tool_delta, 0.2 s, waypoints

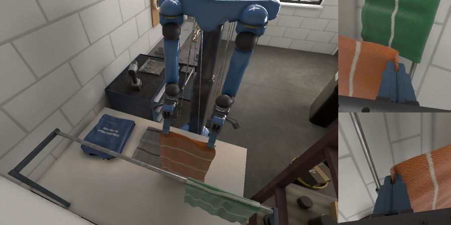R -29 637 459, -15 36 -92, 11 93 34, 5. L 169 637 384, -37 36 -86, -13 -93 -34, 5. Base. Camera 1902, -1 74 68, 100 2 0

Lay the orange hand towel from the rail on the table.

R489544471499500500495 L494457473501500500499 B500500500
